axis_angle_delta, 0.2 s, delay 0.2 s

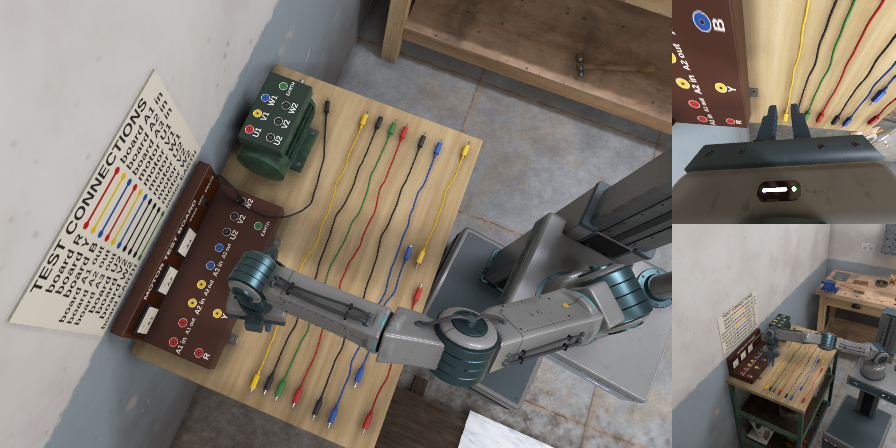R 430 -569 111, 26 9 -96, -36 93 -1, 19. Base. Camera 440 -411 1171, -25 -12 -96, -49 87 2

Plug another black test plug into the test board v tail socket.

position: 6.3 5.1 -3.1; rotation: 0.22 -0.86 -0.46 25.9
base: 0.0 0.0 0.0
